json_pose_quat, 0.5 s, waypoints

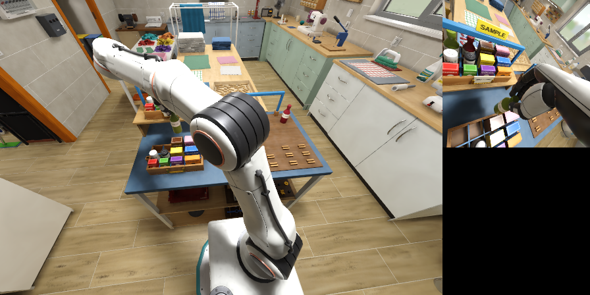R 613 315 278, 2 -2 -100, 75 -66 3, 13, tips 21 50 176, 34 84 178, 9 85 177, -14 60 80, -31 59 72. Base. Camera 18 149 686, 64 -7 -76, -11 -99 0
{"arm": {"position": [0.613, 0.315, 0.278], "rotation": [0.012, 0.912, 0.409, 0.005], "gripper": 0.013, "thumb": [0.021, 0.050, 0.176], "index": [0.034, 0.084, 0.178], "middle": [0.009, 0.085, 0.177], "ring": [-0.014, 0.060, 0.080], "little": [-0.031, 0.059, 0.072]}, "base": [0.000, 0.000, 0.000]}

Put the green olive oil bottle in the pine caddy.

{"arm": {"position": [0.577, 0.424, 0.257], "rotation": [0.009, 0.910, 0.415, 0.003], "gripper": 0.001, "thumb": [0.024, 0.069, 0.170], "index": [0.032, 0.074, 0.175], "middle": [0.009, 0.077, 0.174], "ring": [-0.015, 0.061, 0.079], "little": [-0.031, 0.059, 0.073]}}
